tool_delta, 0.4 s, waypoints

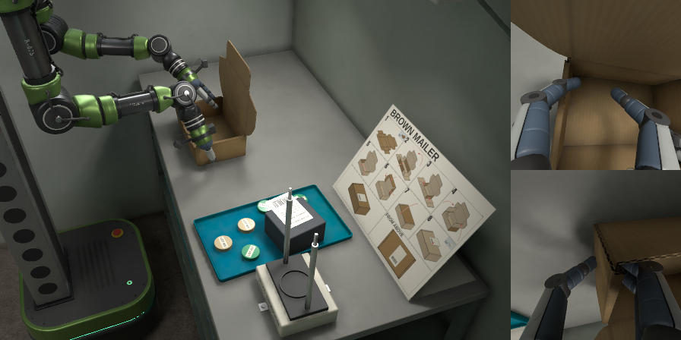R -134 988 1193, 20 95 25, -41 -15 90, 4, tips 0 -5 146, 12 17 143, -12 17 143. L -145 920 1402, 59 80 8, 35 -16 -92, 57, tips 0 31 145, 12 -30 146, -12 -58 146. Base. Camera 1814, 0 66 75, 100 0 0

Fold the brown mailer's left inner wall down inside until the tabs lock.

R496509504498499500496t500531480i500492497m500496499 L495500499497498496497t500520500i500480500m500549493 B500500500
